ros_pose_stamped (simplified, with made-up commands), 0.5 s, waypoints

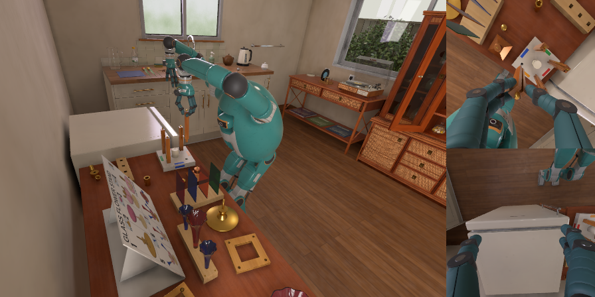R 323 -415 330, 0 0 -100, 0 100 0, 126, tips 0 -75 146, 12 74 147, -12 74 147. L 412 50 308, -1 2 -100, 54 -84 -2, 14, tips 0 16 145, 12 -15 146, -12 -15 146. Base. Camera 818 1031 737, -47 -72 -51, -86 51 8
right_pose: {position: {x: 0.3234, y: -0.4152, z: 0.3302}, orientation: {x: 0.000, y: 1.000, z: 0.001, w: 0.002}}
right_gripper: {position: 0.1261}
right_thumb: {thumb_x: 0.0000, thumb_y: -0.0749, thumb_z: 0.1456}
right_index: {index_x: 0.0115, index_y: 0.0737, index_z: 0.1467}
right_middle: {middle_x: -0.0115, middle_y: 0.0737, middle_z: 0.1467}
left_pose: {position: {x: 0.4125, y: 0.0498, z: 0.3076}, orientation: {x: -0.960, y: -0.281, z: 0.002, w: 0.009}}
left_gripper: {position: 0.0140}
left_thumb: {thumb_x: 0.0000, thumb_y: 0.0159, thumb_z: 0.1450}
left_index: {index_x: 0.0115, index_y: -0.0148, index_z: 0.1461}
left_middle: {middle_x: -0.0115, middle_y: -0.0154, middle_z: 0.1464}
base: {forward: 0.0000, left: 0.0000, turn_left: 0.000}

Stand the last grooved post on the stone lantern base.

right_pose: {position: {x: 0.3235, y: -0.4137, z: 0.3299}, orientation: {x: 0.000, y: 1.000, z: 0.000, w: 0.000}}
right_index: {index_x: 0.0115, index_y: 0.0736, index_z: 0.1468}
right_middle: {middle_x: -0.0115, middle_y: 0.0736, middle_z: 0.1468}
left_pose: {position: {x: 0.4101, y: 0.0419, z: 0.2056}, orientation: {x: -0.939, y: -0.345, z: 0.003, w: 0.006}}
left_gripper: {position: 0.0000}
left_thumb: {thumb_x: 0.0000, thumb_y: 0.0045, thumb_z: 0.1401}
left_index: {index_x: 0.0115, index_y: -0.0052, index_z: 0.1426}
left_middle: {middle_x: -0.0115, middle_y: -0.0046, middle_z: 0.1427}
base: {forward: 0.0001, left: 0.0000, turn_left: 0.000}
